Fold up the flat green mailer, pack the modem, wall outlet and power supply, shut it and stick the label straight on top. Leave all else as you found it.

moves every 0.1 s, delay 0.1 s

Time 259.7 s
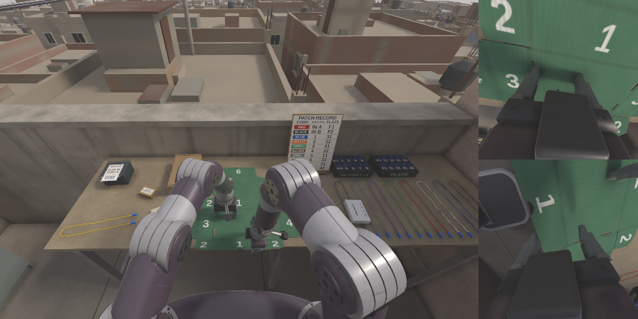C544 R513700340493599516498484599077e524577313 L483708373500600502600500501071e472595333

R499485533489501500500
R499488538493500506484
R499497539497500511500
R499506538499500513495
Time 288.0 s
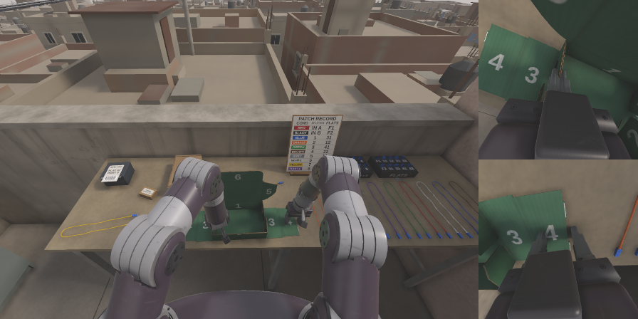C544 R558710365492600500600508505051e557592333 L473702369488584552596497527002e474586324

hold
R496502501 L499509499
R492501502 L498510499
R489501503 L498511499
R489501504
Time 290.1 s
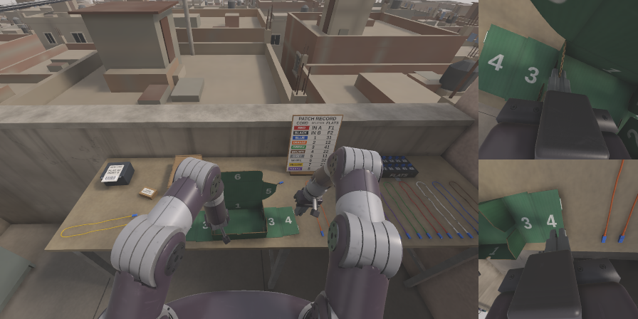C544 R562694366480598499598520505003e563581327 L472702369488584553596497527002e474586324

R510517501500500504500
R504525501500500504500
R500529500500500503500
R497528500500500503500
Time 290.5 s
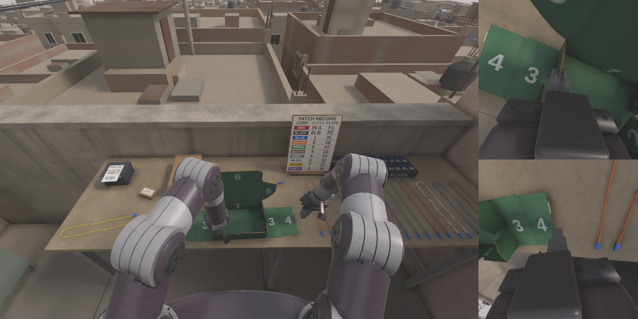C544 R567701366474597499596526505000e569589329 L472702369488584553596497527002e474586324

R491519500500500503500
R486509500500500503500
R488503500
hold
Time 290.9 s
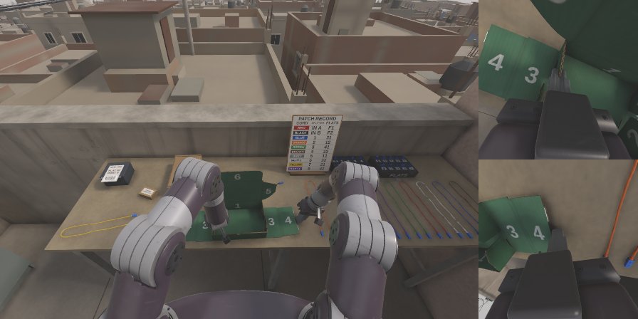C544 R564709366469595498595531505000e569596331 L472702369487584553596497527002e474587324

hold
R501496501500500500500 L497511498
R503492503500500499528 L496511498
R497492503500500497500
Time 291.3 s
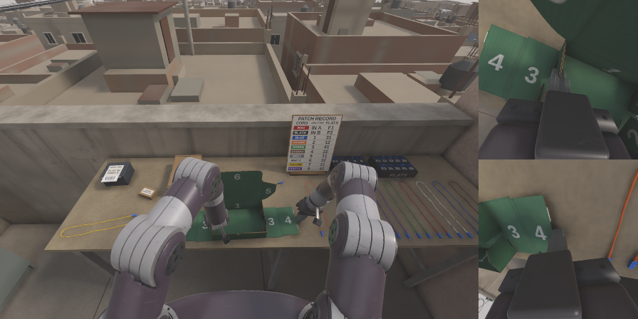C544 R563709366469595498595531505000e569596331 L472702369488584553596497527002e474586324

R488495501500500496532 L496511498
R483498500500499496500
R483501499500500496500
R485504500500500496500 L496511498
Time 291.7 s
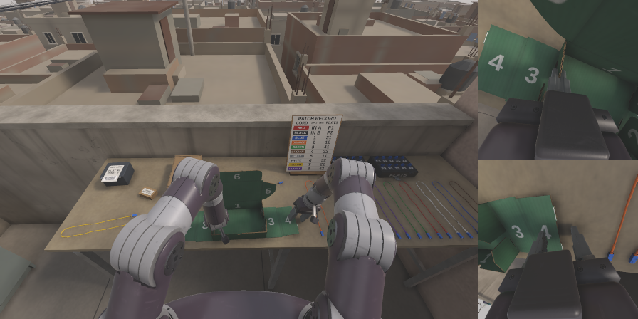C544 R560707367474597499596526506050e565593331 L472702369488584553596497527002e473586324

R487506500500500496500
R487501500
R487494499500500499500
R486485500501500497500
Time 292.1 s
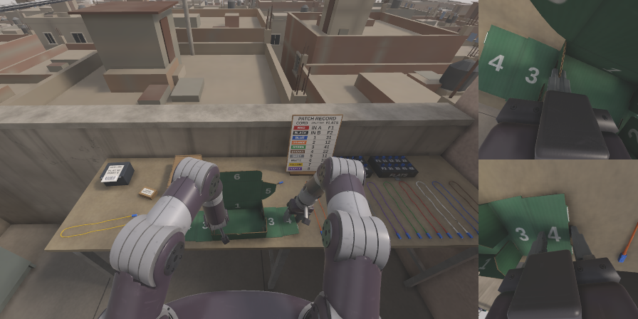C544 R555708366479598499598521505050e560593332 L472702369488584553596497526002e473586324

R483479499500500496500
R477479499500500495500
R476482499499500495500
R491483500
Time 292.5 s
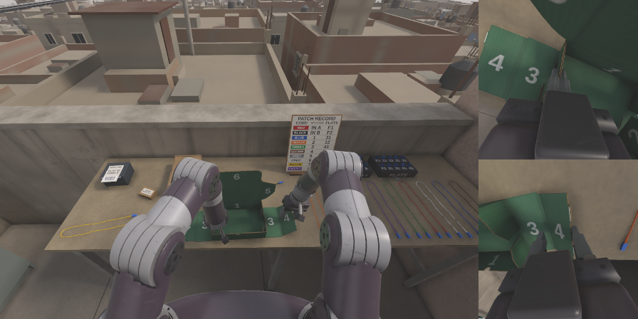C544 R549701366486599500599514505052e553584331 L471702369488584553596497527002e473587325

R511484501500500501495
R521487501500500503500
R522490501500500503485
R520495502499500503500
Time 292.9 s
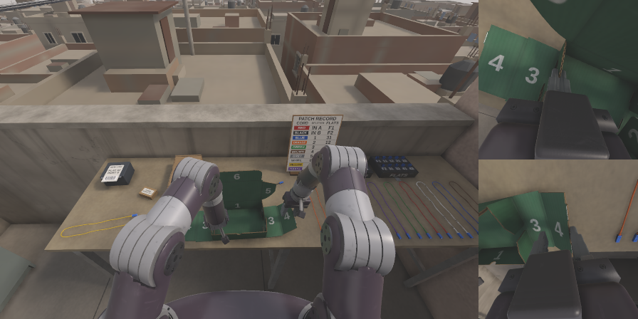C544 R552694366486599500599514505046e555580328 L472702369488584553596497526002e473586324

R518500502499500503484
R517503501500500503500
R517504501500500503485
R517507501500500504500
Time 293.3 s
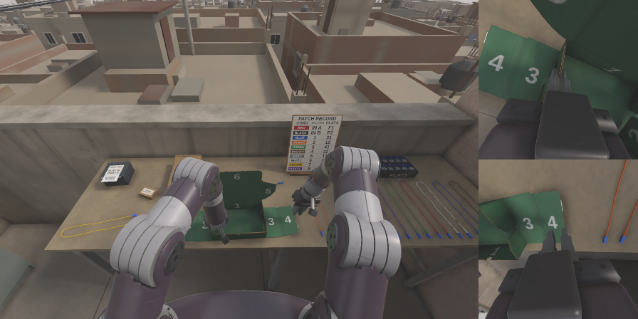C544 R560694367482598499598518505015e561581328 L472702369488584553596497526002e473586324

R515511501500500504500
R508518501500500504500
R502525501500500503500
R498528500500500503500
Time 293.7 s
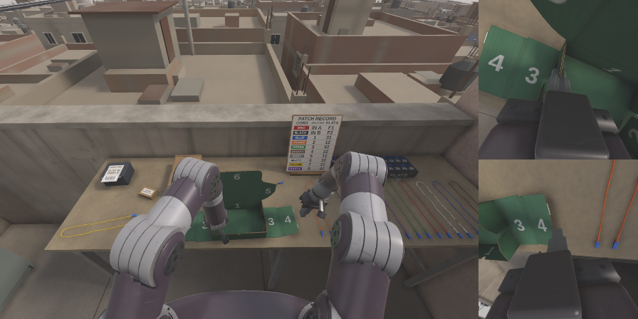C544 R566698367475597499597525506000e567587329 L471702369488584553596497526002e473586324

R496526500500500504500
R491517499500500503500
R486508499500500503500
R488502500
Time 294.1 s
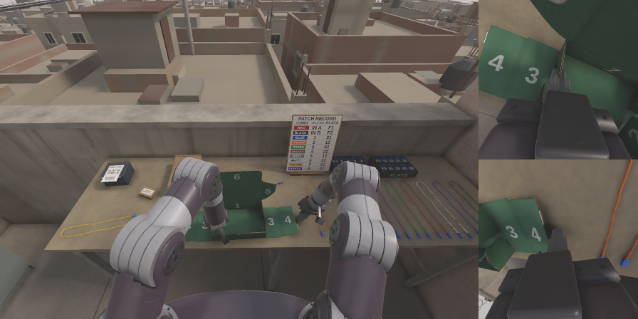C544 R564709367470595498595530505000e569596331 L471702369488584553596497527002e473586324

hold
hold
hold
hold
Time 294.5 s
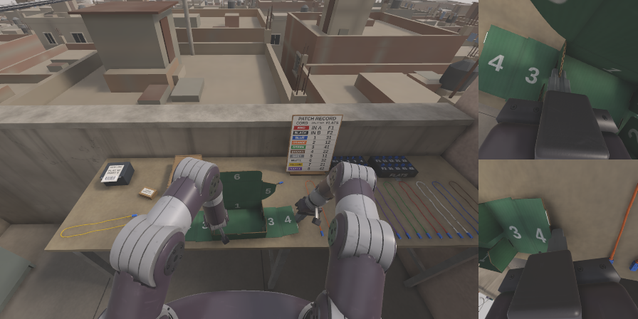C544 R562709367469595498595531506000e568597331 L471702369488584553596497526002e473586324

hold
R498499501
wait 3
R495493500500500501500
R490484500500500502523
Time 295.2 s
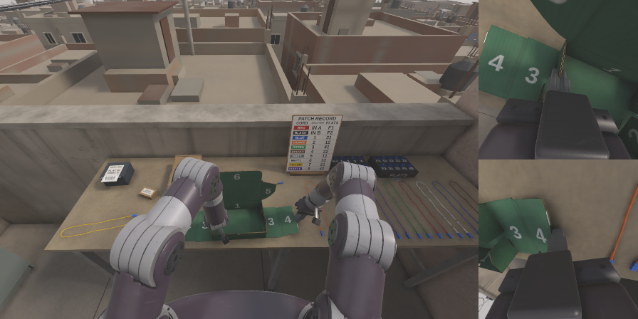C544 R562709367469595498595531506000e568597331 L471702369488584553596497527002e473586324

R487472500499500504500
R482465498499500505540
R476462499499500504538
R469464499499500503526
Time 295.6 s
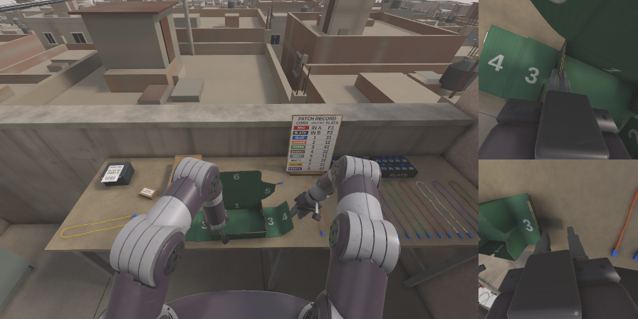C544 R558699367465593498593536505049e567589329 L471702369487584553596497527002e473587325

R460474499500500503500
R454485499500500503500
R454496499
R458503499499500502500
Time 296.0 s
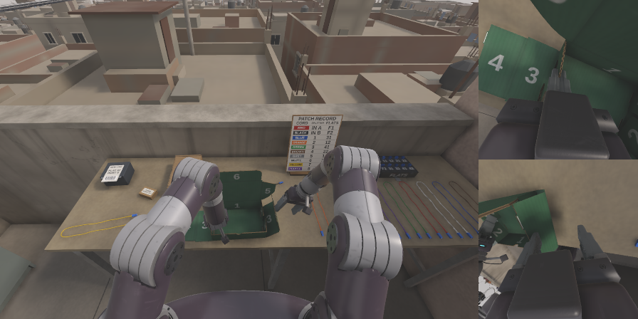C544 R543688366461592498592539505074e558579327 L471702369488584553596497527002e473587325

R464510499
R470514499500500501496 L499510498
R474516499500500499500 L501505500497501499500
R478515499501500496491 L502500501
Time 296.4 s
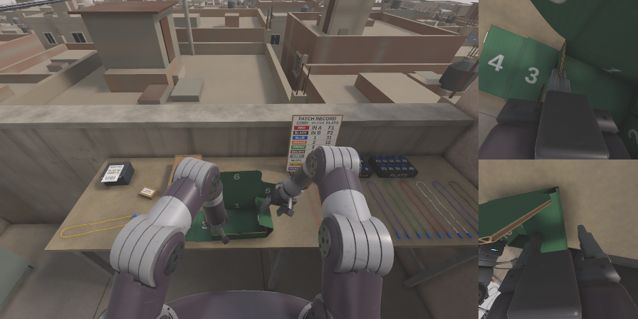C544 R528691365460591498591540505074e550580328 L471702369487584553596497527002e474586324

R486511500502500492500 L502498501
R493506500503500488493
R496503499504501485500
R496502499505501483493
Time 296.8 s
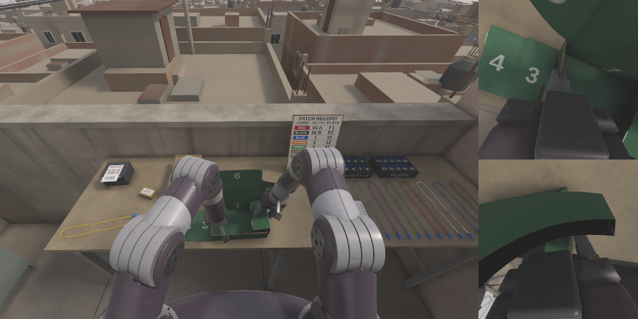C544 R522696364470595500595530506059e542581328 L472702368488586550596498527002e474585323

R495502500506501482500
R495503502507501483494
R497506504512501491500
R500508506516500499491
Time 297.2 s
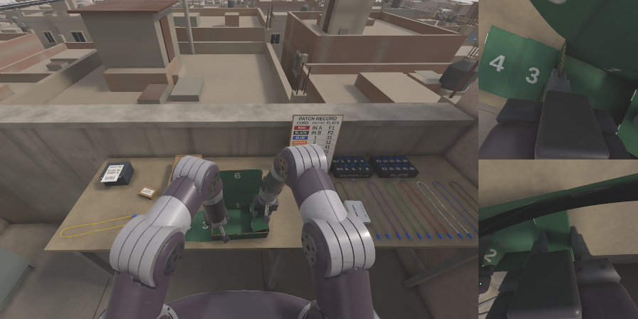C544 R521697365494599508600505506046e532579327 L472702368488586550596498526002e474585323

R504508507518500503500
R503509508519500504490
R503510508519500504490
R503510508518501503488 L502500500500501500500
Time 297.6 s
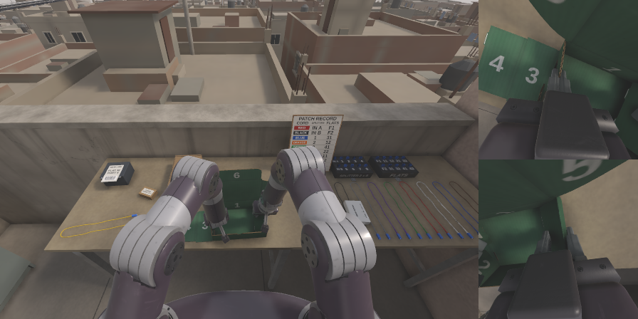C544 R521700368493594533600505507032e531580326 L472702369488585550596498527003e473585324

R504511507516501501500
R504512506513502498490
R504512505508502495500
R504511503503503493490
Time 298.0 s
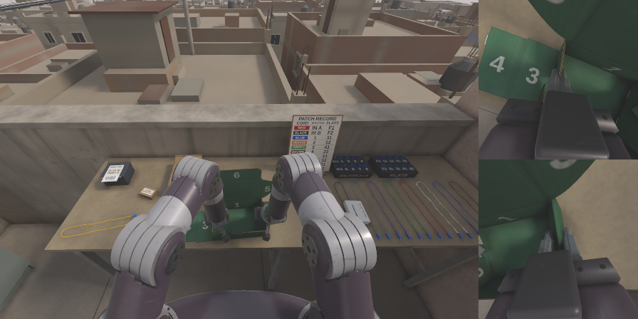C544 R522702371490584554599507508023e531585327 L472702369487585550596498528002e474586325

R504509502500502495490
R502508502499501497490
R502507502500501498490
R501507502500501498491
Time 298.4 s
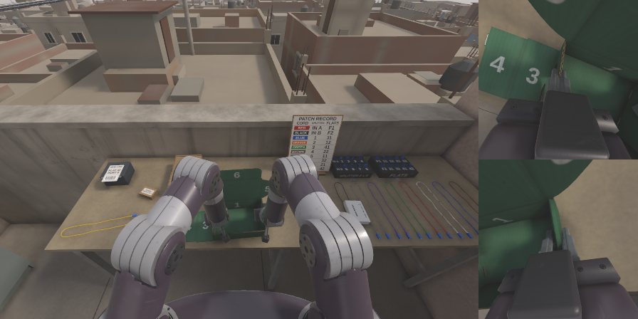C544 R523703372495583556600502507018e530587328 L472702369487585551596498528002e474586325

hold
hold
hold
hold
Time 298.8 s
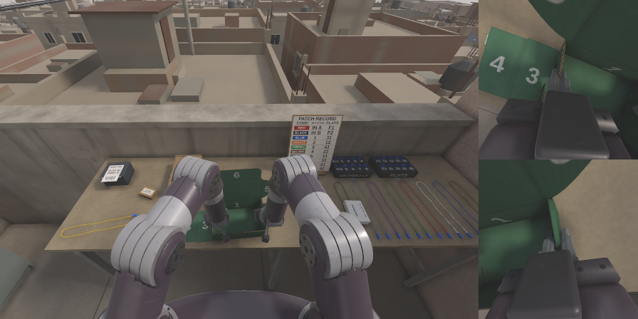C544 R523703372495583556600501507015e530587328 L472702369487585551596498528002e474586325

hold
hold
hold
hold
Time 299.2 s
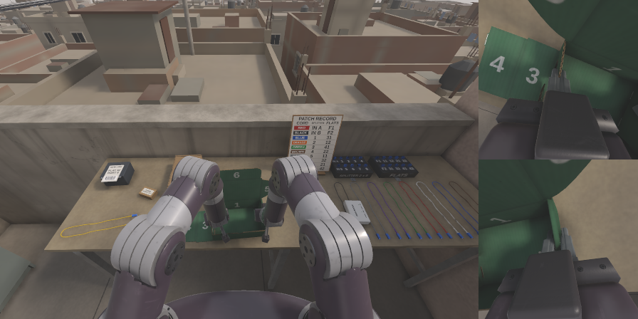C544 R524703372495583556600501507014e529587328 L472702369487585551596498528002e474586324

hold
R501507502
R503510502500500499500
R504512502500499500500
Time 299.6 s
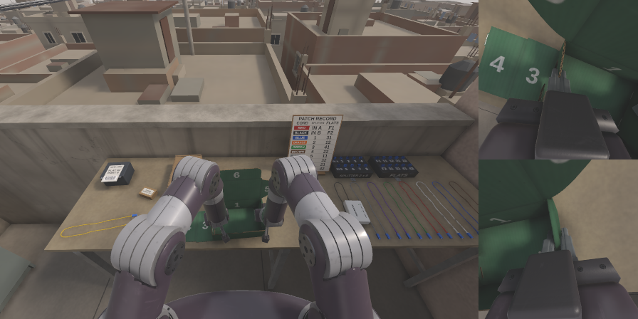C544 R524704372496583556600501507015e530588328 L472702369487585551596498528002e474586324

R506512502
R506510501
R505508500
R504506499499500499490
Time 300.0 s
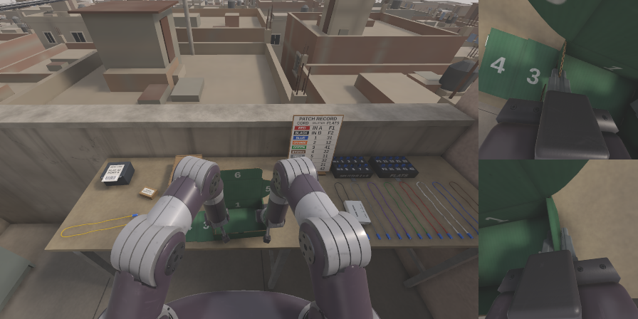C544 R525706373494583556600501509014e531590329 L473702369488585551596498526002e475586324

hold
hold
hold
hold
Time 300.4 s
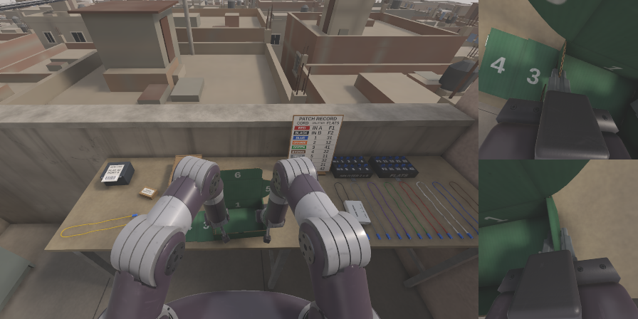C544 R525706373495583556600500509013e531590329 L473702369488585551596498526002e475586324

R503508500500501500504
R503511500
R503513500500500500500
R503515500499500500504
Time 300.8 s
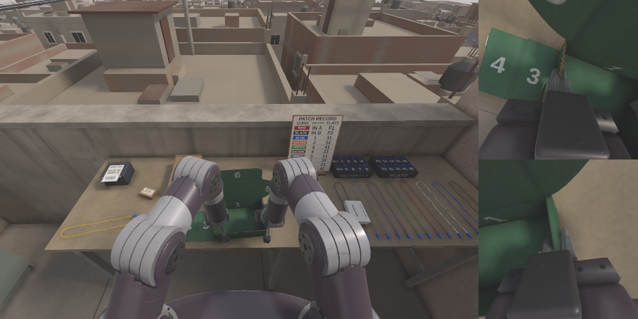C544 R525706373495583556600500509014e531590329 L472702369487585551596498527002e474586325

hold
hold
hold
hold
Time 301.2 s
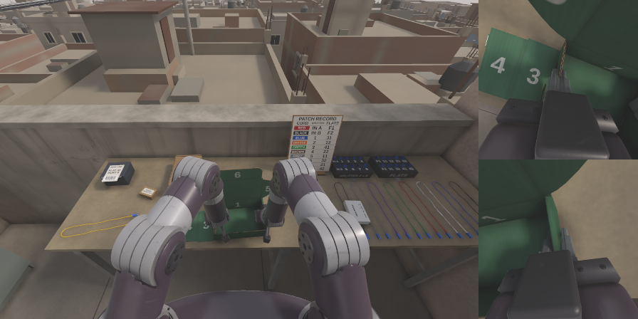C544 R525707373495584555600500509013e531591330 L472702370487585551596498527002e475586325

hold
hold
hold
R502512501502500500500
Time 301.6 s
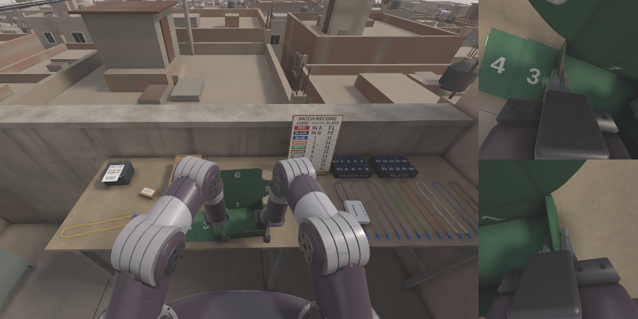C544 R525707373495584554600500509013e531591330 L472702370487585551596498527002e474586325

hold
hold
hold
hold
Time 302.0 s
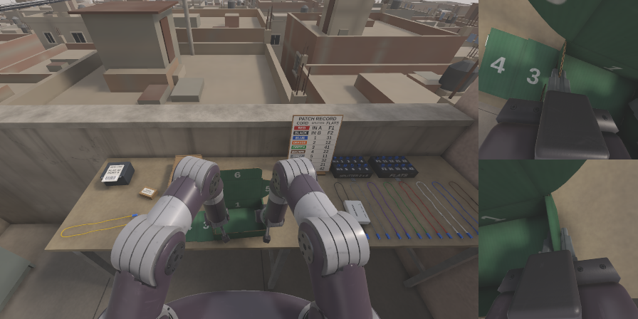C544 R525707373495584554600500509013e531591330 L472702369487585551596498527002e474586325

hold
hold
hold
hold
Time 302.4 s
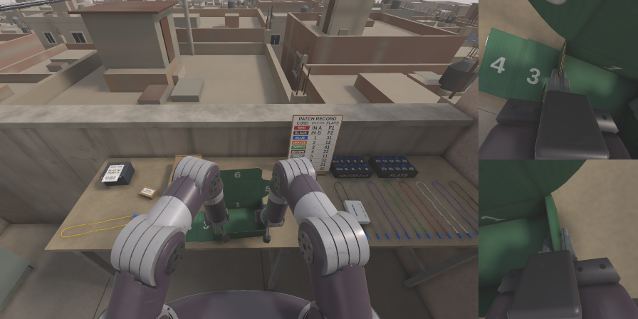C544 R525707373495584554600500509013e531591330 L472702369487585551596498527002e474586325

hold
hold
hold
hold
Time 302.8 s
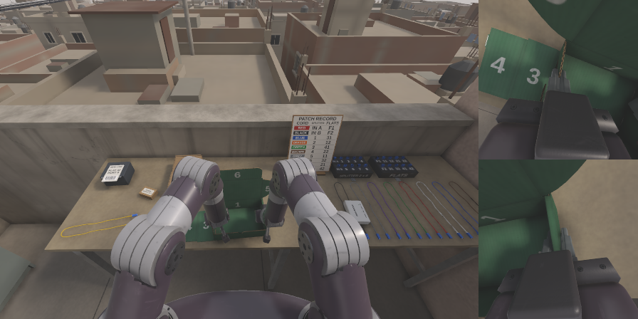C544 R525707373495584554600500509013e531591330 L472702369487585551596498527002e474586325

hold
hold
hold
hold
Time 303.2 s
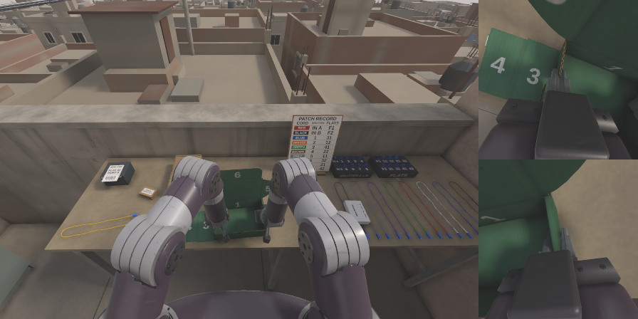C544 R525707373495584554600500509013e531591330 L472702369487585551596498527002e474586325

R502513501
R502514501
hold
hold
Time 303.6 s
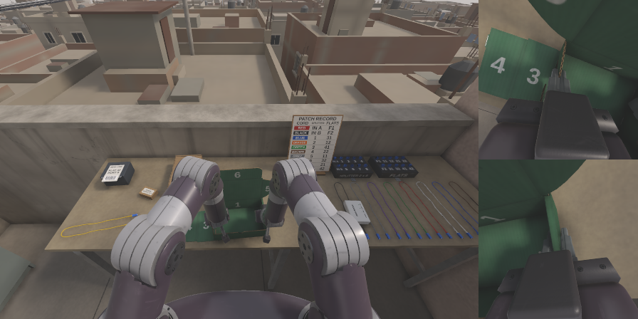C544 R525707373495584554600500509014e531591330 L472702369487585551596498527002e474586325

hold
hold
hold
R502515501502500500505
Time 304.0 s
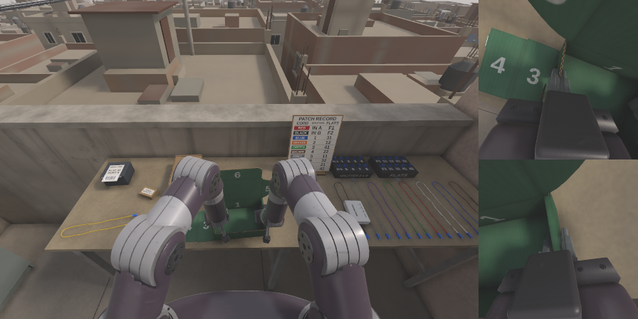C544 R525708373495584554600500509014e531591330 L472702369487585551596498527002e474586325

R502516501
hold
hold
hold
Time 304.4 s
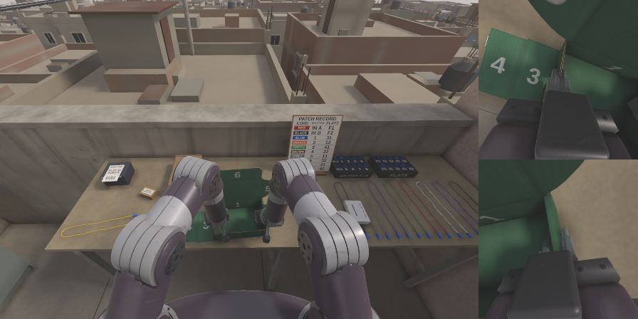C544 R525708373495584554600500509014e531591330 L472702370487585551596498527002e474586325

hold
hold
hold
hold
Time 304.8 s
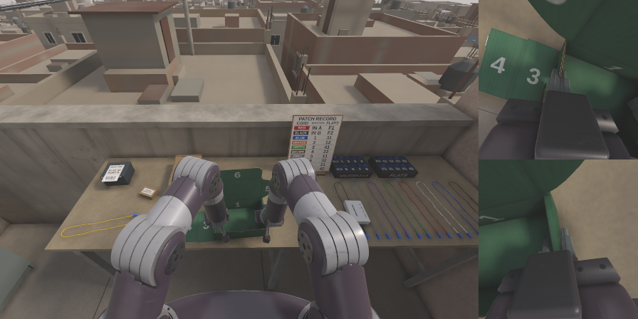C544 R525708373495584554600500509014e531591330 L472702369487585551596498527002e474586325

R502513502 L501499501500500499526
R502511502
R502509502 L502496501499502498500
R502507502 L501492500498505497500
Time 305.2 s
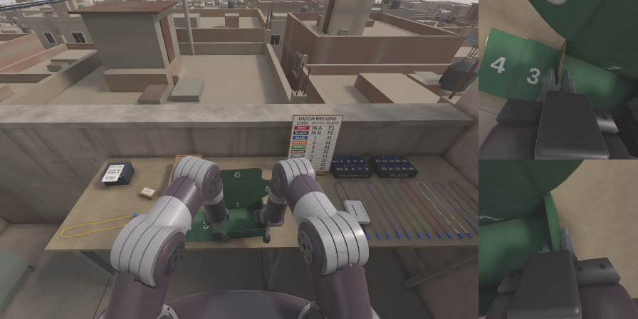C544 R525708373495584554600500509014e531591330 L472701369488585551596498527028e474585325

R502506502 L501486499497508495500
L501481498496511493500
L498478495493512493500
L494476494490510494500
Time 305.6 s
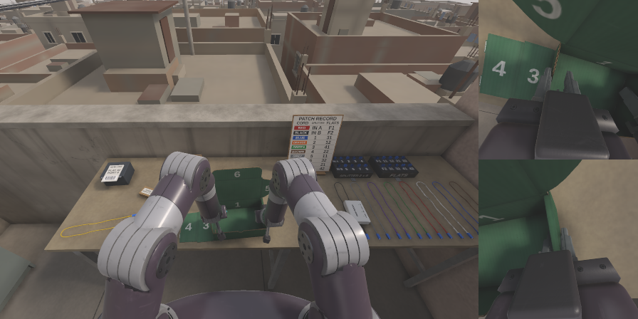C544 R525708372495584553600500509014e531591329 L473696368499588548598492516028e468579322

L485479493486506499500
L476484493484502504505
L471490493482500505500
L466496493481499504512
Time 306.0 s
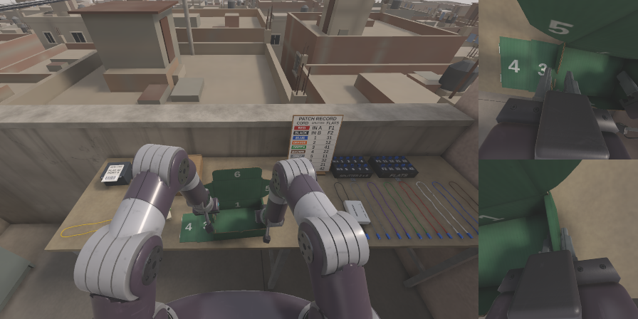C544 R525708372495584553600500509014e531591330 L467687365505595532599492508028e460570318

L461504493481500500500
L458511493483501496506
L460521494488501495500
L464528495494500497503
